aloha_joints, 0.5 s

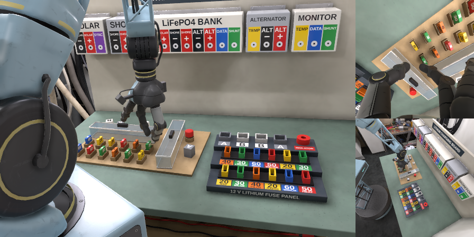R joints -16 32 19 122 -19 28 -32, 524 298 98, 1 3 -100, 16 99 3, 22, tips 0 -24 176, 30 125 157, 0 21 178, -30 124 157. Torso joints 495. Camera -12 -388 527, 63 66 -41, 70 -71 -6
[-0.273, 0.563, 0.340, 2.121, -0.333, 0.484, -0.557, 0.14, 0.000, -0.024, 0.176, 0.030, 0.125, 0.157, 0.000, 0.021, 0.178, -0.030, 0.124, 0.157, 0.495]

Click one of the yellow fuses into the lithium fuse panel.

[-0.185, 0.600, 0.483, 2.194, -0.500, 0.443, -0.946, 0.10, 0.000, -0.021, 0.176, 0.030, 0.125, 0.156, 0.000, 0.018, 0.178, -0.030, 0.125, 0.156, 0.496]
